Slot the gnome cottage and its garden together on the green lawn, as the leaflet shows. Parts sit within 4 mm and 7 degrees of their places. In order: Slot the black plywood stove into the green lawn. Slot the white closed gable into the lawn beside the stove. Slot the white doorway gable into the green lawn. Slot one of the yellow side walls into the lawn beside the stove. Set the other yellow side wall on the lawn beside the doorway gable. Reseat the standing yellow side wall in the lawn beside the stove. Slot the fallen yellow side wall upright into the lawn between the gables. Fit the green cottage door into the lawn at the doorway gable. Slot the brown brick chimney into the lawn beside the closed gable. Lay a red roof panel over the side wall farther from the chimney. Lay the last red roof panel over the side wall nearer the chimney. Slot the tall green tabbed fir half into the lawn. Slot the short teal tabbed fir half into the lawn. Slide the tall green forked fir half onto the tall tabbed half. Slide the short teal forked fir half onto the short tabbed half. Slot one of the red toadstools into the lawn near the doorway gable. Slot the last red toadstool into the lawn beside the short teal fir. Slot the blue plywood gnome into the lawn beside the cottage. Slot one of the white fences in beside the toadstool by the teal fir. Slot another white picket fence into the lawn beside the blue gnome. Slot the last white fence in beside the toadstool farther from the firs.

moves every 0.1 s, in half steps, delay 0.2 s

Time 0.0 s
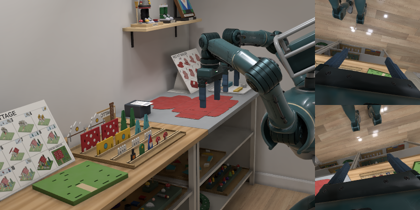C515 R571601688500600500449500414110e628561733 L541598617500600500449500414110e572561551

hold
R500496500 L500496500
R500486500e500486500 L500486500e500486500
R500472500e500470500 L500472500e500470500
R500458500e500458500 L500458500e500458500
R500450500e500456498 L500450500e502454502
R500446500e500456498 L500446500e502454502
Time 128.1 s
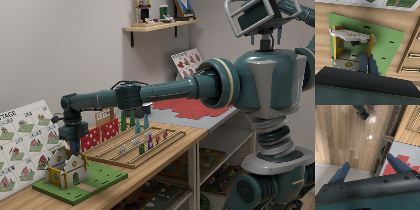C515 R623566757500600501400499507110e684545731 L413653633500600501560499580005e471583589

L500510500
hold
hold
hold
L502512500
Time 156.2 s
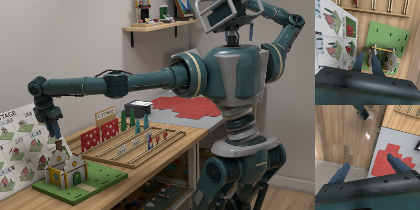C515 R598566799500600501400500507110e659545774 L395632645515597520581500441025e458577613

L530508606491494506500
L532510606491494504500
L533512604491494506500
L533518602491494506500
L532520600493494507500
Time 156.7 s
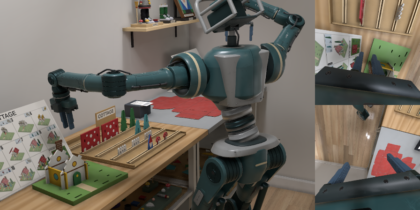C515 R598566799500600501400500507110e659545774 L402633671509599512584499445025e454579618

L532522600493494507500
L532526600491494506500
L530532598491494504500
L526538587493494505500e474516570
L519542559
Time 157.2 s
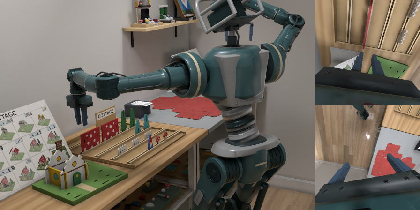C515 R598566799500600501400500507110e659545774 L410639698502600503586499450025e446585634

L510540531
L504528509500500500500
hold
hold
L500500500
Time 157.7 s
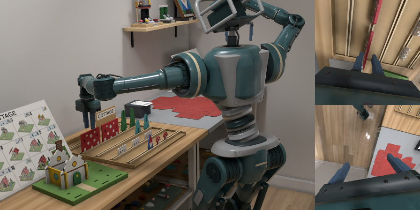C515 R598566799500600501400500507110e659545774 L414648709501600500588499452025e444587641

L500504500
L498520500
L498538500
L498546500
L500542500
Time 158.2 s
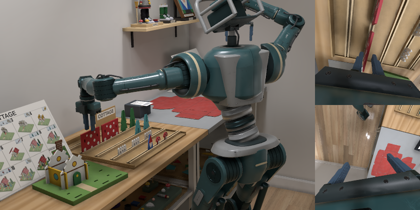C515 R598566799499600501400499507110e659545774 L413652709501600500588499452025e444588642

L500534502
L500530500
L500522500
L500514500
L500506500
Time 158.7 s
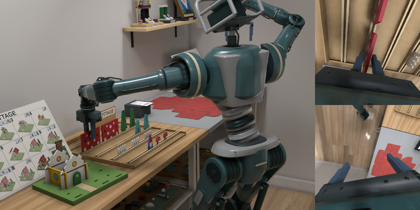C515 R598566799500600501400499507110e659545774 L413661709501600500588499452025e444590643

hold
hold
L500500500500500500475
hold
hold
hold
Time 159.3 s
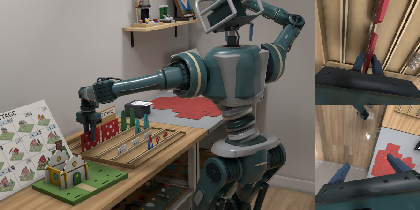C515 R598566799500600501400499507110e659545774 L413662709501600500588500452015e444590643

hold
hold
L500484500
L498456498500498502500
L495428483499494504500
L489414461498486510500
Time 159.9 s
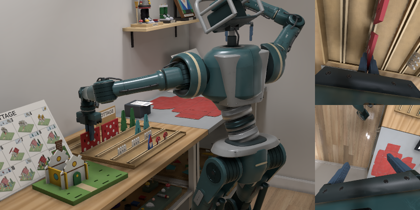C515 R598566799500600501400500507110e659545774 L413660709501600500588500452006e444589642

L484418446497478516500
L482426437496470520500
L482438433496468522500
L481444431496468522500
L480448427496468522500
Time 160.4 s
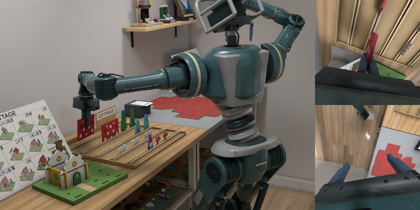C515 R598566799500600500400500507110e659545774 L410640697488599497594510468006e448583629

L480452425496468522500
L478456422494468521500
L479462420494470521500
L480466417496468522500
L480472413496468522500
